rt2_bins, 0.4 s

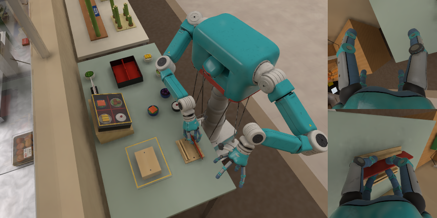R 397 216 41, 11 53 -84, 82 43 38, 29, tips 0 -24 125, 19 0 123, 0 19 123, -20 0 123. L 414 466 154, 57 16 -81, 5 -99 -16, 126, tips 0 73 123, 73 0 123, 0 -73 123, -73 0 123. Base. Camera 805 621 1107, -29 -51 -81, -84 54 -3

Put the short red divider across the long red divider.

0 128 128 128 128 128 128 220 128 133 127 124 128 128 128 124 128 132 128 128 128 128 128 128 128 128 0 128 128 128 128 128 128 128 128 128 128 128 128 128 128 128
